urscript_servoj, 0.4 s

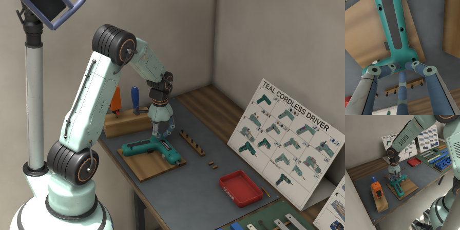R joints -25 19 115 -6 38 -7, 375 182 69, 0 0 -100, 81 59 0, 15, tips 0 -15 146, 14 8 146, -14 8 147. Torso joints 256. Base. Camera -339 -1124 1263, 41 69 -59, 86 -51 0
servoj([-0.4322, 0.3331, 2.0136, -0.0962, 0.6590, -0.1269])
rq_move(228)
set_thumb([0.000, -0.015, 0.146])
set_index([0.014, 0.008, 0.146])
set_middle([-0.014, 0.008, 0.147])
set_torso([0.256])
set_base([0.000, 0.000, 0.0000])

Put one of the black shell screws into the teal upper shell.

servoj([-0.3978, 0.4429, 1.7880, -0.0746, 0.7649, -0.1843])
rq_move(230)
set_thumb([0.000, -0.015, 0.147])
set_index([0.013, 0.008, 0.146])
set_middle([-0.013, 0.007, 0.147])
